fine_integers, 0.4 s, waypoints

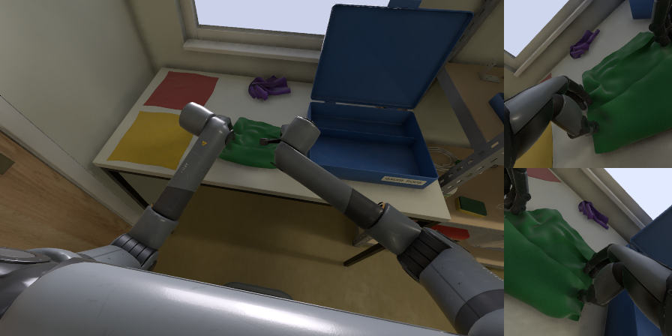R 597 -18 822, 2 0 -100, 100 7 2, 34, tips 16 21 123, 26 72 125, 6 72 125, -15 72 121. L 599 195 821, 1 0 -100, -100 6 -1, 35, tips 17 -21 124, 26 -73 125, 6 -73 125, -15 -72 121. Base. Head 10 56. Camera 120 12 1397, 55 10 -83, 17 -99 0
59667,-1792,82242,21304,22882,280,3422,1649,2138,12347,2581,7215,12516,560,7208,12500,-1486,7241,12106,59949,19506,82122,-21437,22879,-117,3509,1672,-2142,12403,2593,-7344,12519,560,-7259,12538,-1486,-7230,12065,0,0,0,1731,9781

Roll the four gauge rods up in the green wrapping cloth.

61527,-1785,84630,21188,22742,627,3481,1678,2116,12326,2551,7247,12454,560,7169,12453,-1482,7297,12103,61769,19483,84476,-21289,22726,-486,3459,1683,-2132,12406,2555,-7305,12499,560,-7257,12437,-1495,-7235,12061,-3,0,-2,1724,9783
